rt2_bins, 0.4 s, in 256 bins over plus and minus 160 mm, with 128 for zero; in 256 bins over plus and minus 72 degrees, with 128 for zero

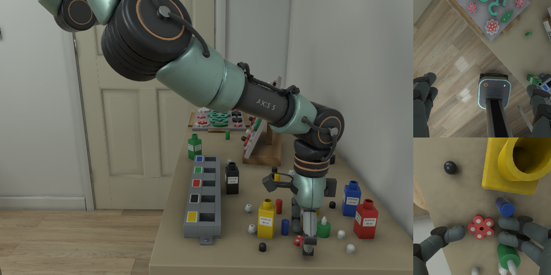R 377 -516 5, 0 0 -100, 76 65 0, 42, tips 0 -30 129, 12 29 131, -12 29 131. L 579 187 287, 0 0 -100, 0 -100 0, 126, tips 0 75 145, 12 -74 147, -12 -74 147. Base. Camera -145 -826 420, 63 70 -33, 75 -67 0

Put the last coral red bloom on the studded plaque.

0 128 128 127 128 128 128 174 128 130 128 128 126 128 128 126 128 128 128 128 128 128 128 0 128 128 128 128 128 128 128 128 128 128 128 128
